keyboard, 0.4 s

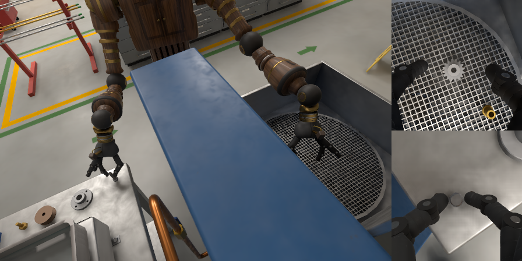R -464 757 419, -10 83 -54, -99 -5 11, 18, tips 0 -19 145, 23 87 141, 0 16 146, -23 87 141. L 318 743 421, 0 82 -57, -100 -1 -1, 66, tips 0 43 145, 23 -103 129, 0 -41 147, -23 -103 129. Camera 919, -11 78 62, 99 14 0

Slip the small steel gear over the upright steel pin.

R> r2 z4 thumb 0 -1 0 index 0 12 -9 middle 0 1 0 ring 0 12 -9
